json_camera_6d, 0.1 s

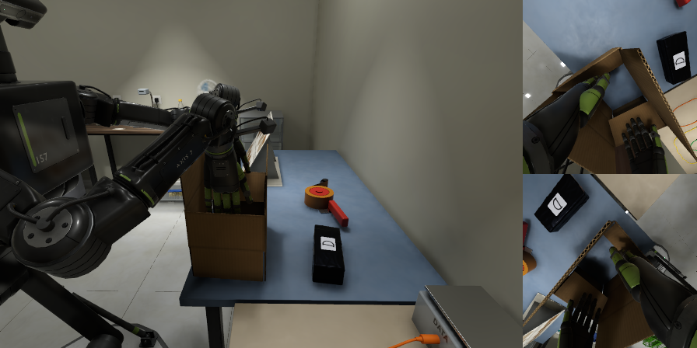R -71 11 689, -1 8 100, 4 100 -8, 30, tips 55 104 74, 26 143 97, 5 154 101, -18 146 97, -40 123 85. L -79 -11 749, 4 75 -66, -1 -66 -75, 31, tips 55 -104 74, 27 -144 97, 4 -156 99, -17 -145 97, -40 -124 84. Base. Camera 498, 0 -93 -37
{"right": {"position": [-0.071, 0.011, 0.689], "rotation": [0.999, -0.039, 0.012, 0.040, 0.996, -0.084], "gripper": 0.030, "thumb": [0.055, 0.104, 0.074], "index": [0.026, 0.143, 0.097], "middle": [0.005, 0.154, 0.101], "ring": [-0.018, 0.146, 0.097], "little": [-0.040, 0.123, 0.085]}, "left": {"position": [-0.079, -0.011, 0.749], "rotation": [0.999, -0.034, 0.019, -0.009, -0.662, -0.750], "gripper": 0.031, "thumb": [0.055, -0.104, 0.074], "index": [0.027, -0.144, 0.097], "middle": [0.004, -0.156, 0.099], "ring": [-0.017, -0.145, 0.097], "little": [-0.040, -0.124, 0.084]}, "base": [0.000, 0.000, 0.000]}

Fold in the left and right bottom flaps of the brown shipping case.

{"right": {"position": [-0.073, -0.034, 0.679], "rotation": [0.999, -0.046, 0.015, 0.046, 0.999, 0.024], "gripper": 0.031, "thumb": [0.055, 0.104, 0.074], "index": [0.026, 0.144, 0.097], "middle": [0.005, 0.157, 0.097], "ring": [-0.018, 0.145, 0.097], "little": [-0.040, 0.123, 0.085]}, "left": {"position": [-0.080, -0.051, 0.725], "rotation": [0.999, -0.035, 0.021, -0.012, -0.738, -0.675], "gripper": 0.032, "thumb": [0.055, -0.104, 0.074], "index": [0.026, -0.144, 0.097], "middle": [0.004, -0.157, 0.097], "ring": [-0.017, -0.145, 0.097], "little": [-0.040, -0.125, 0.083]}, "base": [0.000, 0.000, 0.000]}
